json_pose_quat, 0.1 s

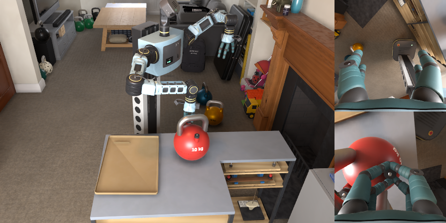R 428 -254 195, 0 -1 -100, -40 92 -1, 0, tips 20 -5 129, 19 5 129, -19 9 132, -19 1 126. L 367 272 426, 0 0 -100, 0 -100 0, 112, tips 19 66 131, 19 -66 131, -19 -66 131, -19 66 131. Base. Camera 1112 -1416 1158, -49 67 -56, 80 60 2
{"right": {"position": [0.428, -0.254, 0.195], "rotation": [0.001, 0.205, -0.979, 0.003], "gripper": 0.000, "thumb": [0.020, -0.005, 0.129], "index": [0.019, 0.005, 0.129], "middle": [-0.019, 0.009, 0.132], "ring": [-0.019, 0.001, 0.126]}, "left": {"position": [0.367, 0.272, 0.426], "rotation": [0.000, 1.000, 0.000, -0.001], "gripper": 0.112, "thumb": [0.019, 0.066, 0.131], "index": [0.019, -0.066, 0.131], "middle": [-0.019, -0.066, 0.131], "ring": [-0.019, 0.066, 0.131]}, "base": [0.000, 0.000, 0.000]}

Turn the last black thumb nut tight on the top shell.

{"right": {"position": [0.428, -0.255, 0.196], "rotation": [0.000, 0.182, -0.983, 0.000], "thumb": [0.019, 0.018, 0.115], "index": [0.019, -0.026, 0.105], "middle": [-0.019, -0.029, 0.103], "ring": [-0.019, 0.027, 0.106]}, "left": {"position": [0.366, 0.272, 0.426]}}
